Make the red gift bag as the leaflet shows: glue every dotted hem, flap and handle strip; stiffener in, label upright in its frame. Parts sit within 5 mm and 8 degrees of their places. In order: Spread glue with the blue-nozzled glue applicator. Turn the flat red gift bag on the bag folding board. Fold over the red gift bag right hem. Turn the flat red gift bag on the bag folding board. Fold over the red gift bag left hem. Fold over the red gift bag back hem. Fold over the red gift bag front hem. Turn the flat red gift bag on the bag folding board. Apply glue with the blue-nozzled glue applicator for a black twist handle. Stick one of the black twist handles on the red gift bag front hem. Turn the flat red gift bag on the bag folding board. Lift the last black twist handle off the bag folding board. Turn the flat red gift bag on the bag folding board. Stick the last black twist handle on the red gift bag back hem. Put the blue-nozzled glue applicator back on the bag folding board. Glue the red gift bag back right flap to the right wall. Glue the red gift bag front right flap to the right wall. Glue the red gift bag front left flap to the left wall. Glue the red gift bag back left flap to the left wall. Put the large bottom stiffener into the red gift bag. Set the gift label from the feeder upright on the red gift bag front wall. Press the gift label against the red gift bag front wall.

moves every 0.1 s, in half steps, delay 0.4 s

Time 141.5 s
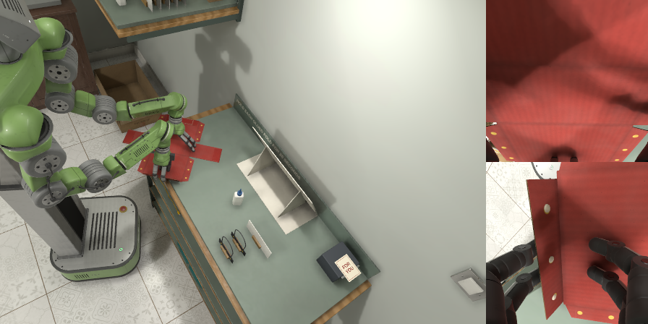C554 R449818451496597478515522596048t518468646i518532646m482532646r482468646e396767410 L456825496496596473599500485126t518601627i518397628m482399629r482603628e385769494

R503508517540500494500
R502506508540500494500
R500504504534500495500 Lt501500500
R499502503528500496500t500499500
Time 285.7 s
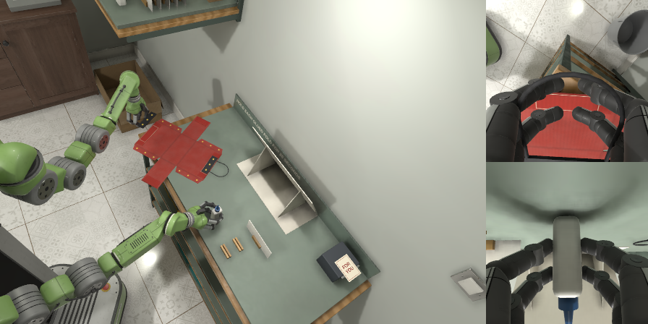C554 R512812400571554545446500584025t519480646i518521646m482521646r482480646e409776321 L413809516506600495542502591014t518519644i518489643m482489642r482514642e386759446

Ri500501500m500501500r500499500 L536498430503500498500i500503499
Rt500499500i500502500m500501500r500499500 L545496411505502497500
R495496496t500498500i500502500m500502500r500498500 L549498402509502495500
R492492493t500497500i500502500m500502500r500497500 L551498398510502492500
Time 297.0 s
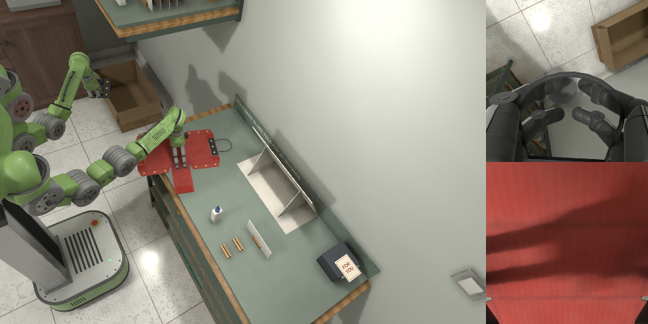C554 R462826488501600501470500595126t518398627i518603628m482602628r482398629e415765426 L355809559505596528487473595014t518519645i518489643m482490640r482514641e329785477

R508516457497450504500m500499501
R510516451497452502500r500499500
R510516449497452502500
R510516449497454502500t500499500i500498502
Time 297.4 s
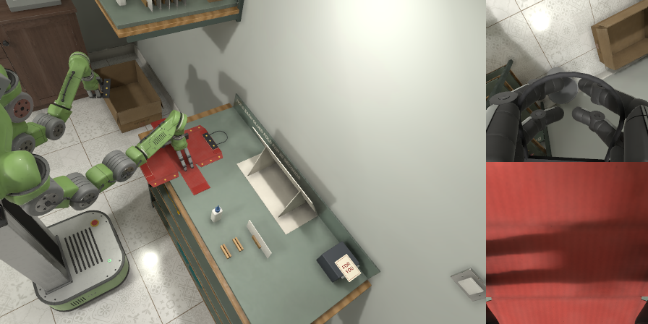C554 R464826483501600501441500581126t518399627i518602628m482602629r482398629e415769423 L354809559505596528487473595014t518519645i518489643m482489641r482514641e329785477

R510516451498458501500
R507516455498464501500i500497502r500502501
R505514460497470502500
R504514470497478502500i500496503
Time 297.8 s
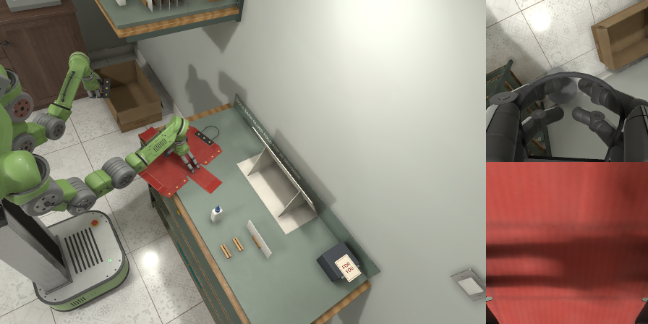C554 R466826476501600501418500557126t519400627i518603628m482603628r482396628e414773418 L354809559505596528487473595014t518519645i518489643m482489641r482514641e329785477

R503516480
Rr500502502
Rm500497502r500503502
hold
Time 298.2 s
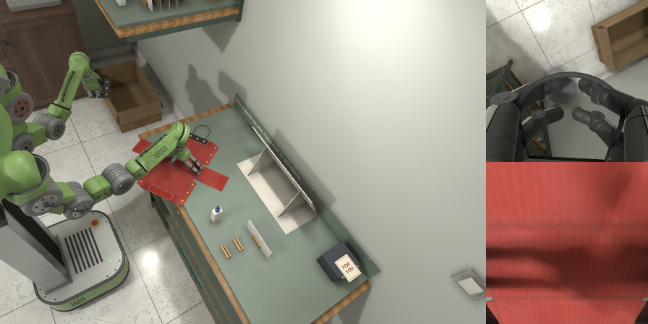C554 R467826468500600501406500535126t518399627i518603628m482603628r482397628e414776413 L354809559505596528487473595014t518519645i518489643m482489641r482514641e329785477

R500510491t500506505i500492505m500492505r500508505 L496506489501504502500
R500504491t500512509i500487508m500487508r500513508 L484518472502510503500
R500490491t500512510i500487509m500487509r500514509 L477526462503514505500
R498474492t500511509i500487509m500487509r500513509 L476526465500514504500
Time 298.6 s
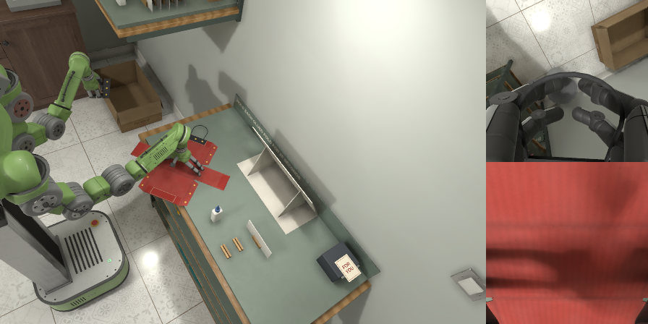C554 R468826467500600501405500531126t518398627i518603628m482602628r482397628e414777412 L354809559505596528487473595014t518519645i518489643m482489641r482514641e329785477

R496456493t500513509i500489507m500489507r500512508 L482520476499510503500
R496440493501502502500t500513509i500491506m500491506r500510507 L490510487501504502500
R494438490502504503500t500512508i500489507m500489507r500512508
R493448483502506503500t500510504i500488506m500488506r500513506e502476492
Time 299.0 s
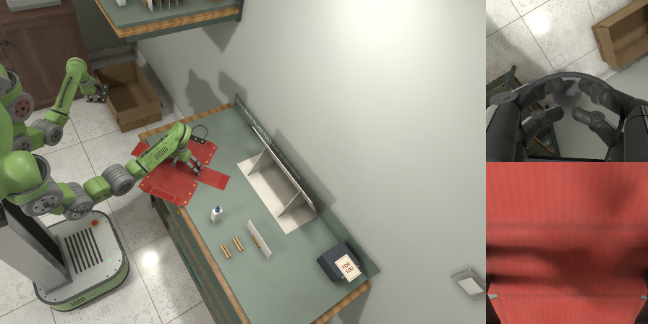C554 R468824466500600500405500530126t518408635i518593635m482592635r482407635e414776412 L351813554505596529495471596014t518519645i518489643m482489641r482514641e327789472

R495464482502504503500t500509502i500486504m500486504r500515504
Rt500507500i500488502m500487502r500514501
R498496497t500503500i500490501m500489501r500512500
Rt500502500i500489500m500488500r500511500
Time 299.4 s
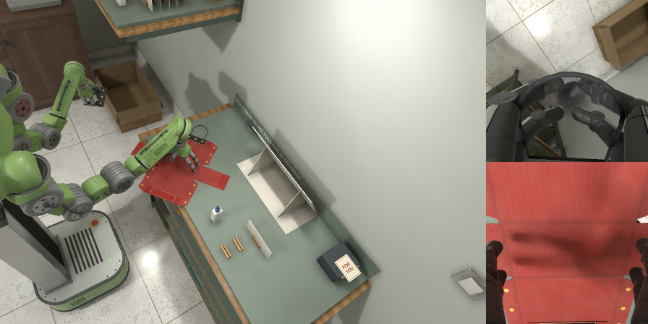C554 R467812464498600501405498532126t518424646i518580644m482580644r482421644e415770412 L349816552505596529499471596014t518519645i518489643m482489641r482514641e325791468

Rt500504500i500488500m500489500r500511500
Rt500510500i500489500m500489500r500511500
Rt500510500i500488500m500489500r500511500
R496500497t500510500i500488500m500489500r500511500
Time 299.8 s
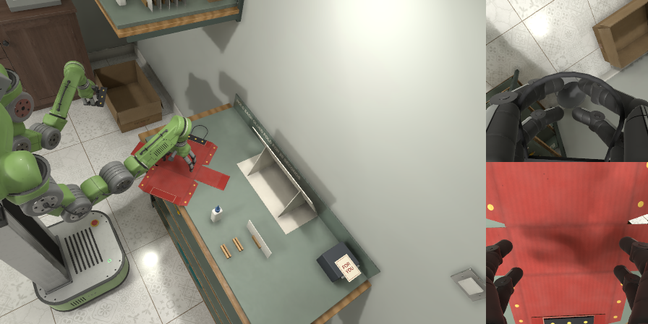C554 R467809463497600502406497533117t518432647i518564647m482563647r482439647e415768411 L350816552504596529499471596014t518519645i518489643m482489641r482514641e325790468

Rt500509500i500489500m500490500r500505500
Rt500509500i500495500m500496500r500505500
Rt500509500i500497500m500497500
Ri500499500m500499500r500501500
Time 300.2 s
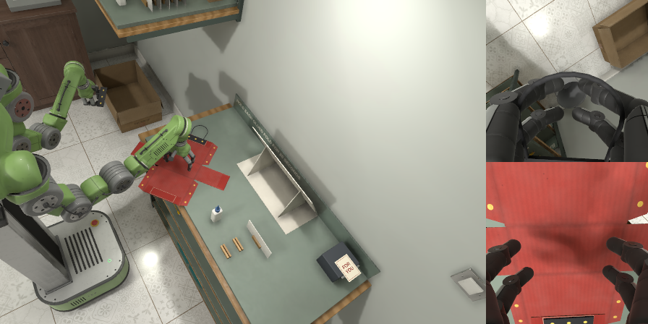C554 R467809463497600502406497533091t518443647i518550647m482549647r482452647e415768411 L349816552504596529499471596014t518519645i518489643m482489641r482514641e325790468

Rt500502500i500491499m500491499r500508499
Ri500499500m500499500r500501500
R501496497m500500499
R505484497500504500500t500504499m500503500
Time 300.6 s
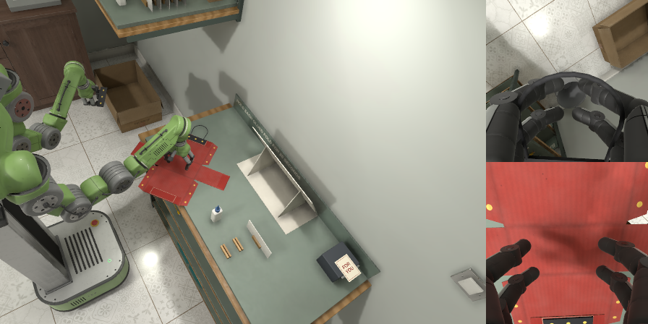C554 R466809463497600502406497533072t518454647i518542647m482542647r482458647e414768411 L349816552504596529499471596014t518519645i518489643m482489641r482514641e325790468

R509472495499506498500e508468502 Le501502502
R507476496t500503500
R503488496500502500500
hold
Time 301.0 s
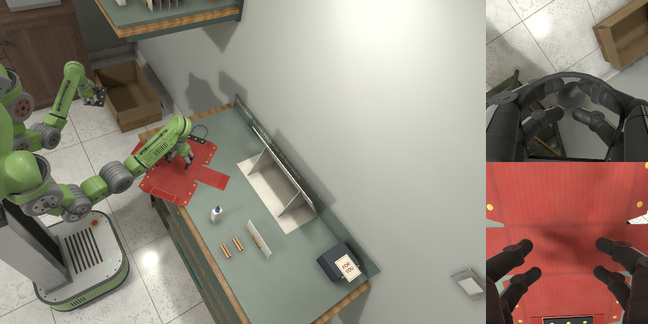C554 R467809463497600502406497534069t518455647i518540647m482540646r482460647e414768411 L349816552504596529499471596014t518519645i518489643m482489641r482514641e325790468

hold
hold
R499508498e501510502 L499506498e501510502
R499524498e501526502 L499522498e501526502
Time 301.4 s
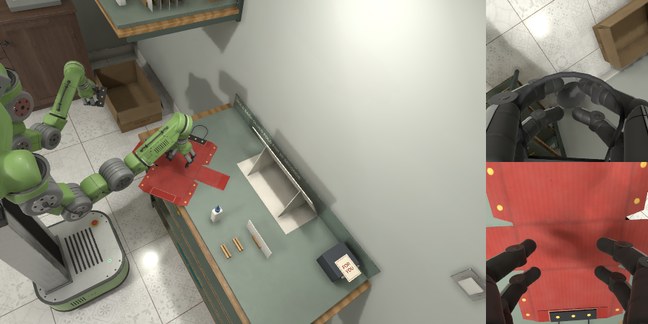C554 R468805463497600501407497536066t518459647i518541647m482541646r482460647e415764411 L349816552504596529499471596014t518519645i518489643m482489641r482514641e325791468

R499538498e501538502 L501538497e501538502
R499540498e500542500 L501540497e500540500
R498534497e500538500 L499534498e501538502
R498520497 L499518498e502524503
hold
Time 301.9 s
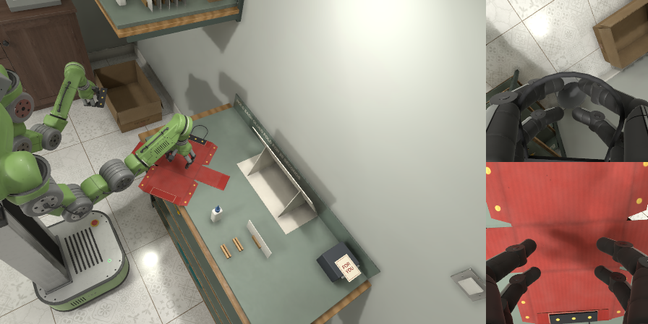C554 R468808463497600502407497536066t518459647i518541647m482541646r482460647e415766411 L349818552504596529499471596014t518519645i518489643m482489641r482514641e325793468

L498498497
hold
L499500498
hold
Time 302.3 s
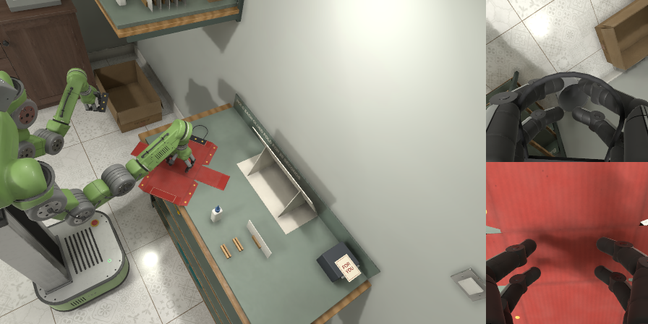C554 R468815463497600502407497536066t518459647i518541647m482541646r482460647e415774411 L350825552504596529499471596014t518519645i518489643m482489641r482514641e325801468

R505494481503502496500
R515484453505506493500e491502466 Le501502502
R523476426508510486500
R526472408514514481500
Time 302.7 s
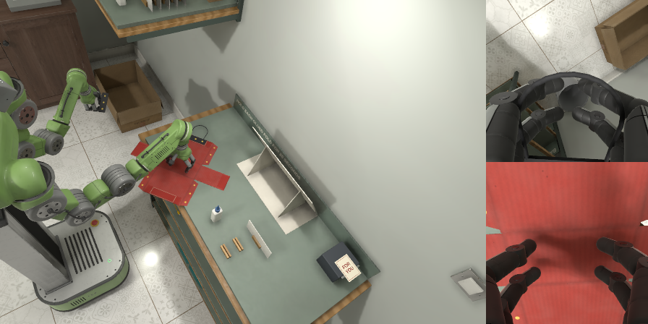C554 R468815463497600502407497536066t518459647i518541647m482541646r482460647e415774411 L349825552504596529499471596014t518519645i518489643m482489641r482514641e325801468

R531472398520520475500
R532470397525526470500
R531470396531532465500
R530470397536534462500
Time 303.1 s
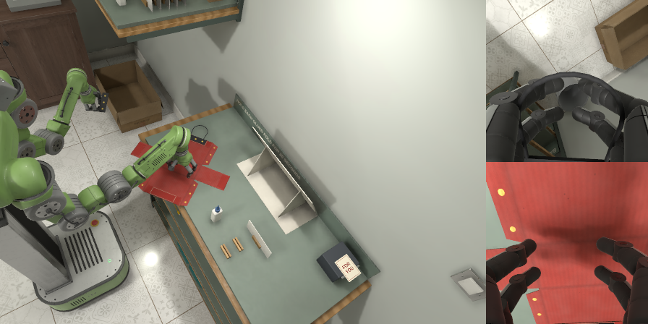C554 R472812452505600507409502541066t518459647i518541647m482541646r482460647e413775404 L350825552504596529499471596014t518519645i518489643m482489641r482514641e325801468

R529472395540532462500
R530472397543530462500
R531470398542526468500
R531470398537522472500e459538463
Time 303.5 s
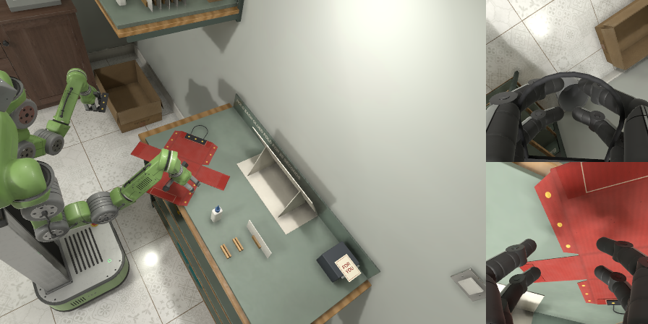C554 R479805430532592523421512561066t518459647i518541647m482541646r482459647e404787388 L350825552504596529499471596014t518519645i518489643m482489641r482514641e325801468

R530474406531516478500e476530472 Le499496498
R527476416525512484500
R523476430518508488500
R518484442511506491500
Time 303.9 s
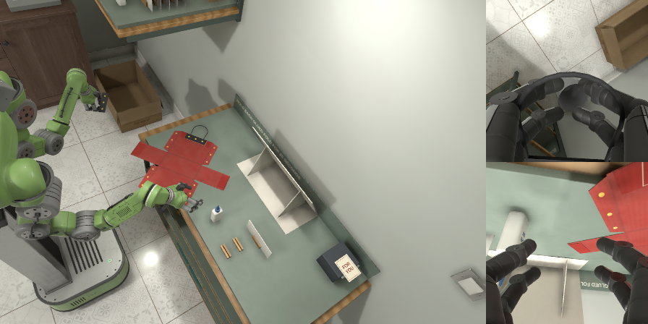C554 R486798408559571539439508579066t518459647i518541647m482541646r482459647e390800374 L349825551505596529499471596014t518519645i518489643m482489641r482514641e325801468

R511488462
R505494484502502499500
hold
hold
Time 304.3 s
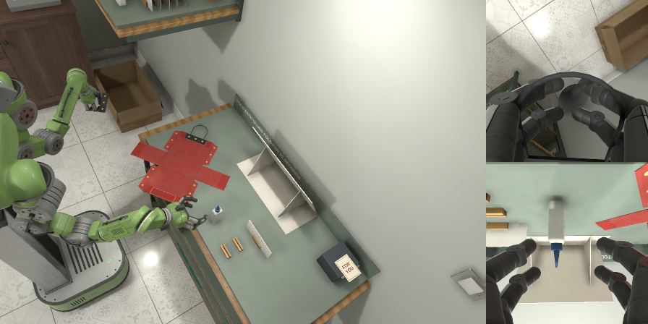C554 R492793392570556545445501584066t518459647i518541647m482541646r482459647e387804369 L350825552504596529499471596014t518519645i518489643m482489641r482514641e325800468

hold
hold
hold
hold
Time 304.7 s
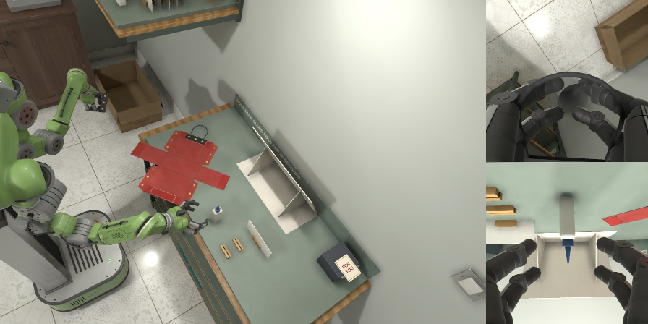C554 R494792388571555545447500584066t518459647i518541647m482541646r482459647e388804368 L350825552504596529499471596014t518519645i518489643m482489641r482514641e325800468

R498500501
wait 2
R503504501i500499500m500499500r500501500
R519528514500502500500t500506500i500494500m500494500r500506500
R538554527500506500500t500507500
R543562533501508497500t500504499i500494499m500494499r500506499
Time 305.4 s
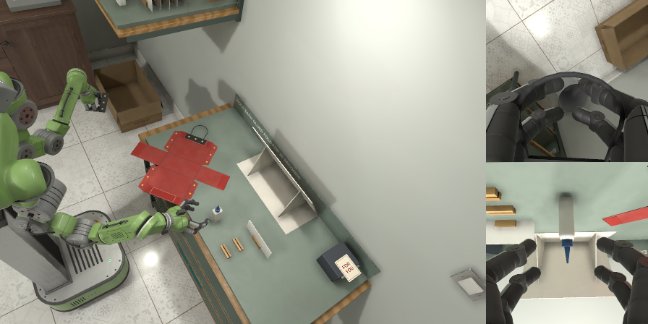C554 R494792389571555545447500585066t518459647i518541647m482541646r482459647e388804368 L350825552504596529499471596014t518519645i518489643m482489641r482514641e325800468

R542554530501506497500t500502500i500498500m500498500r500502500
R537544525500504500500t500502500i500499500m500499500r500501500
R532534521500504500500t500505499i500494499m500494499r500507499
R528526517t500502500i500498500m500498500r500502500
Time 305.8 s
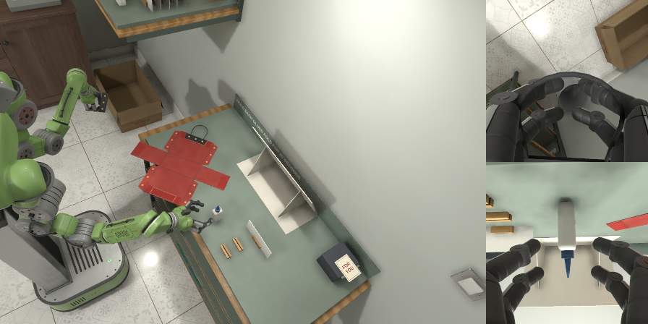C554 R499800393572555543449500586055t518464647i518536647m482536646r482464647e389805369 L350825552504596529499471596014t518519645i518489643m482489641r482514641e325800468

R524518514t500502500i500497500m500497500r500503500
R517512509t500507499i500491499m500492499r500508499
R510508506t500501500i500498500m500498500r500502500
R504504503i500501501m500501501r500498501
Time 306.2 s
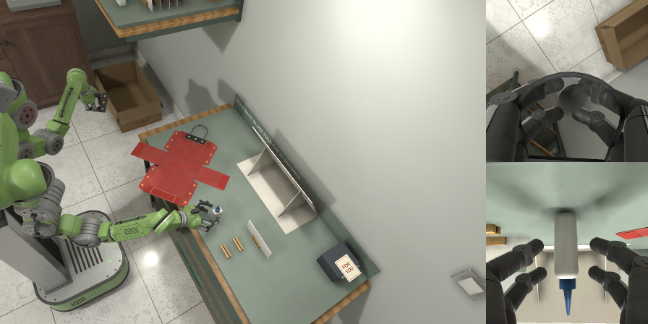C554 R508809398573555541451500587048t518468646i518532646m482532646r482469646e392808371 L350825552504596529499471596014t518519645i518489643m482489641r482514641e325800468

Ri500504501r500496501
hold
hold
Rt500502500i500497500m500497500r500503500 L530492501496492497500i500504499m500509497r500489497
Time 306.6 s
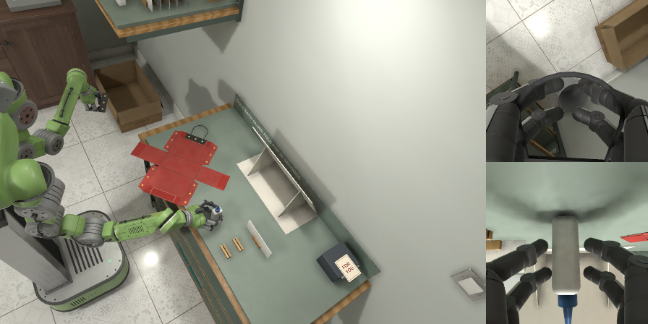C554 R511812400573554541452500587040t518471646i518527646m482528646r482473646e394808371 L350825552504596529499471596014t518519645i518489643m482489641r482514641e325800468

Rt500508500i500491500m500491500r500509500 L565486505495484496500t500498500i500505498m500510496r500487496
Rt500511500i500488500m500488500r500512500 L591480502494478497500
Rt500501500i500497499m500497499r500503499 L604478493494474497500
Rt500505498i500492497m500492497r500509497 L609476483494474494500
Rt500510497i500486495m500485495r500515495 L606476473496474493500
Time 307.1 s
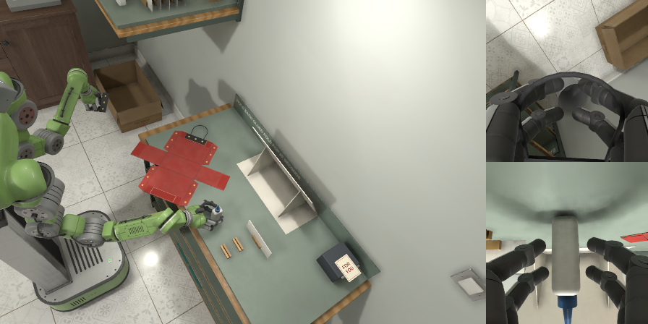C554 R511812400573554541452500588044t518470646i518530647m482530647r482470647e394808371 L352825552504596528496472596014t518519645i518489643m482489641r482514641e326800469

R499494498t500513496i500482494m500481493r500519493 L603474463497474495500t500499499
R499488498 L601476455497476495500
R497480499i500483494 L599480447499476494500
R497470499 L593482441499478494500
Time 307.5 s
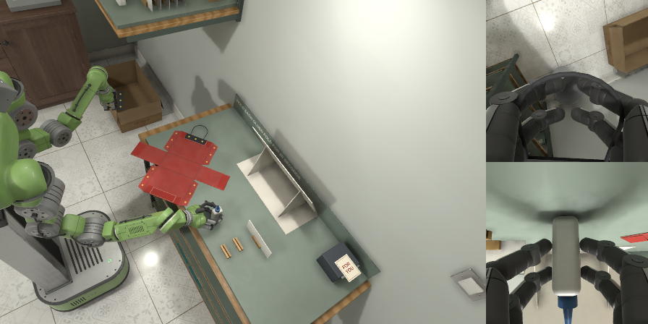C554 R511812400573554541452500588029t518477646i518521646m482522646r482478646e394808371 L373821550502597525479476595012t518518645i518490642m482490640r482513641e334792476

R497454499 L589482434499478494500
R498444497 L586482427499478494500
R495450482 L581484423501478493500e540482482
R492464465502500499500 L576486419501480493500r500488496
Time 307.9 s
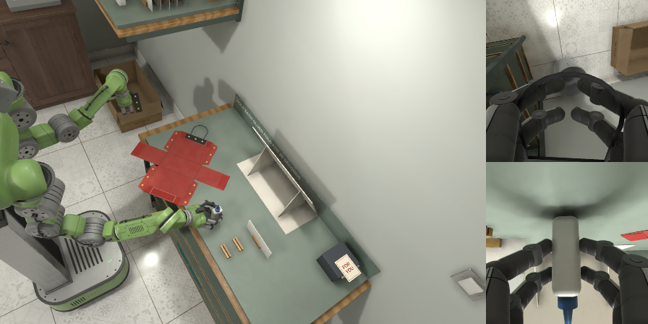C554 R511810400573554541452500588025t518479646i518519645m482521646r482480646e395807371 L396816541500597523460479589012t518518644i518490642m482490640r482513641e344785477

R491494450503500496500 L571488413499480494500
R489520442 L567488410501480493500m500508498
R489524447 L562492406500480491500r500489497
R490518457 L556492403500482491500
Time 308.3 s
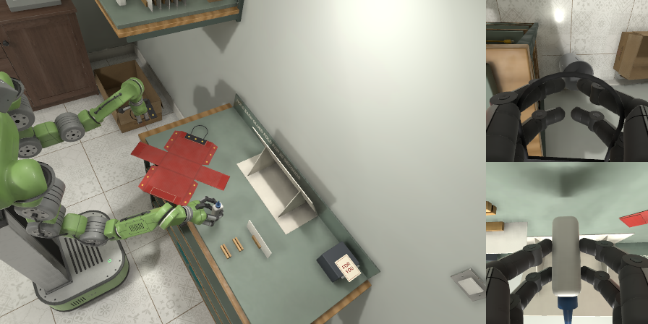C554 R511800399573554541452500588025t518479646i518519645m482521646r482480646e398804371 L415813526500597523446480582012t518518644i518490642m482490640r482513641e353779474

R494508476 L551494398500482491500m500509497
L546494397500482491500
R497498499 L539496396499482494500
L535498394498484492500
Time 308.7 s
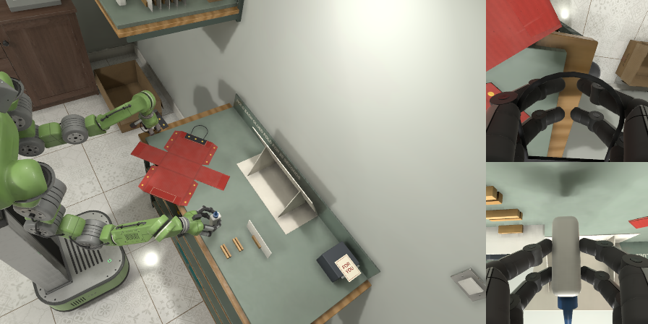C554 R509802387574553541452500588025t518479646i518519645m482521646r482480646e395805368 L430811507501597524433483572012t518518644i518490642m482490640r482512640e360775468

R497498499502502499500 L529500392500484491500e515492462
L524500391500484491500e516496459
L517500390498484492500
L512502390497486490500
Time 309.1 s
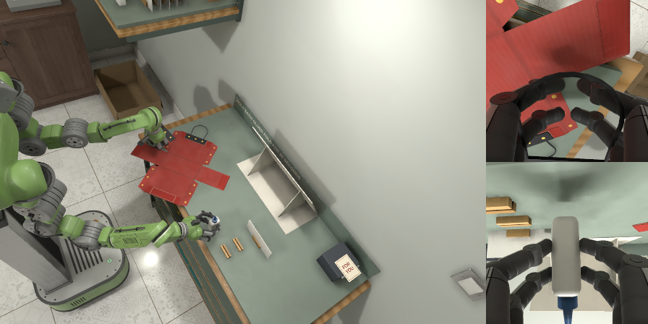C554 R509803384574553541452500588025t518479646i518519645m482521646r482480646e394806367 L440810484502597525423486562012t518518644i518490642m482490640r482512640e365770460

L506502400497488490500
L502502412498488492500
L499502423499490494500
Re502498499 L496502431497492495500e505502472
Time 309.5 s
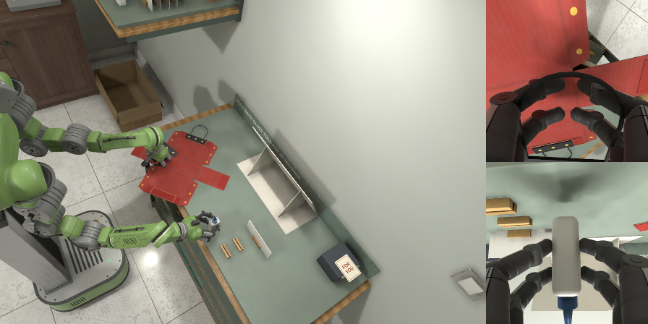C554 R509803384575552541452499588025t518479646i518519645m482521646r482480646e394806367 L446810460505597525415491552012t518518644i518490642m482490640r482512640e368768451

L497502458498494497500e503504485
Le502502495
hold
hold
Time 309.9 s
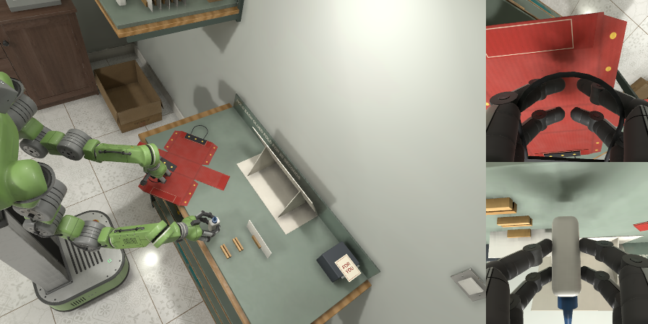C554 R509803384575552541452499588025t518479646i518519645m482521646r482480646e394806367 L447811440508596525411496545012t518518644i518490642m482490640r482512640e369766443

hold
hold
hold
R497496502 L497498502
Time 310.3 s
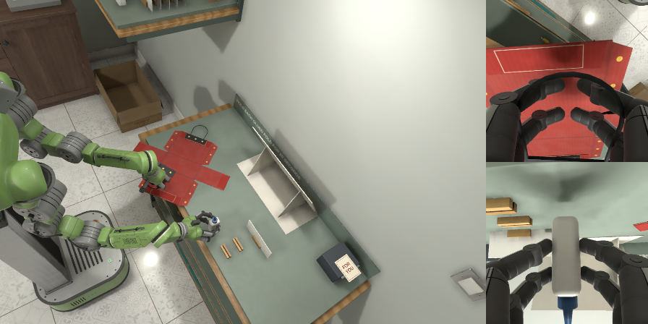C554 R509803384575552541452499588025t518479646i518519645m482521646r482480646e394806367 L447811435509596525409497542012t518518644i518490642m482490640r482512640e369767440

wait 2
L497498502
hold
R497496499 L497502486494502501500
L500510459485508506500
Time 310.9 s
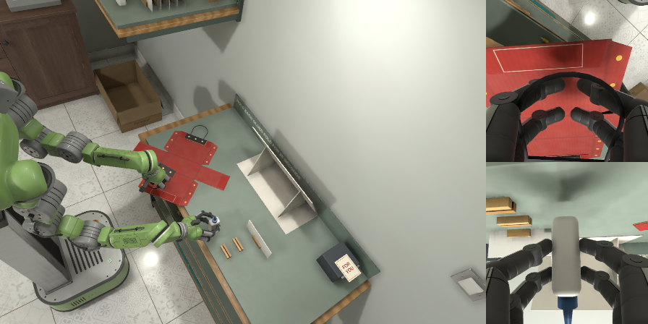C554 R509803384575552541452499588025t518479646i518519645m482521646r482480646e394806367 L447811435509596525409497542012t518518644i518490642m482490640r482512640e369767441

Re502498499 L503516435475512509500e524504489
L501516415467512511500e526502490
L503508407464510509500e524492489
Re500496500 L511492405463506504500e524490486
Re500496500 L506508424472496504500e522510486
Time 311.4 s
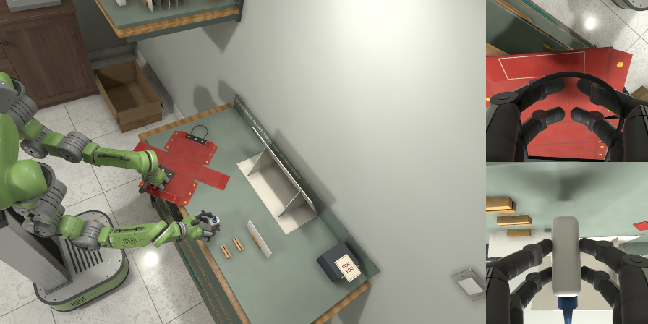C554 R508803384575552541452499588025t518479646i518519645m482521646r482480646e394806367 L447812431507598520411498545012t518518644i518490642m482490640r482512640e370766440

Re500496500 L491546459490486508500e510528490
L486570499507478505500
L493562533520470496500
L499546544520474491500
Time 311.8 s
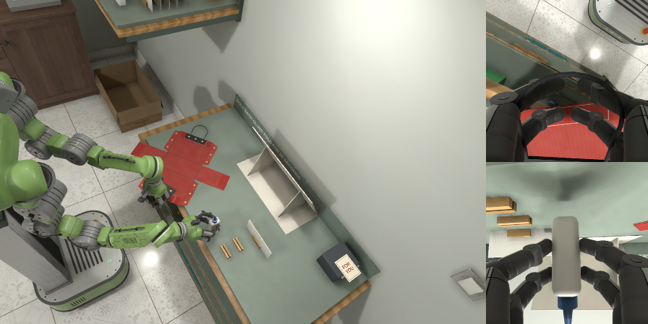C554 R509803384575552541452499588025t518479646i518519645m482521646r482480646e393805367 L449814411501600495414504551012t518518644i518490642m482490640r482512640e375766437

L500534530510488494500
L502528515
L501520506
L499512503
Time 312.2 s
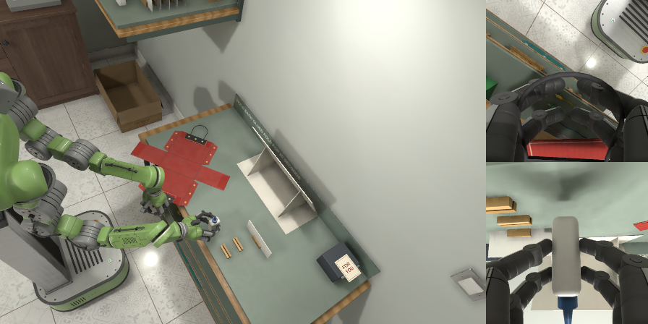C554 R509803384575552541452499588025t518479646i518519645m482521646r482480646e393805368 L448826409500600498407501537012t518518644i518490642m482490640r482512640e375772436

L497506502
L497504502
hold
hold
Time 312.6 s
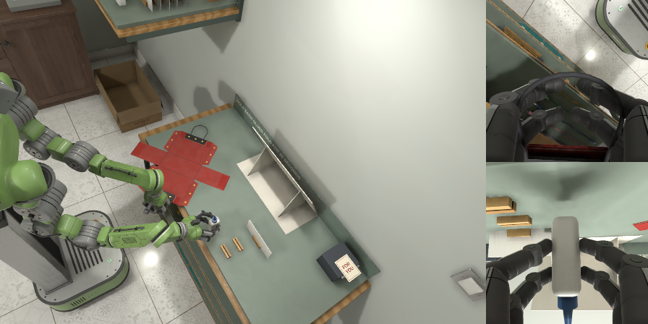C554 R509803384575552541452499588025t518479646i518519645m482521646r482480646e393805368 L448832414502600503405501532012t518518644i518490642m482490640r482512640e374776437

hold
L497500499
L497502499
Lm500508498
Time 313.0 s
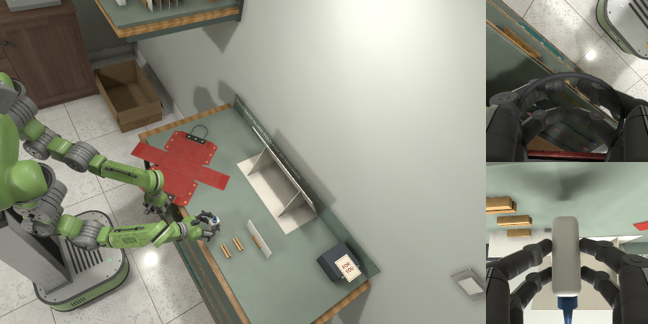C554 R508803384575552541452499588025t518479646i518519645m482521646r482480646e393805368 L448834414502600503405501532012t518518644i518490642m482490640r482512640e374777437

hold
hold
hold
Lm500509497
hold
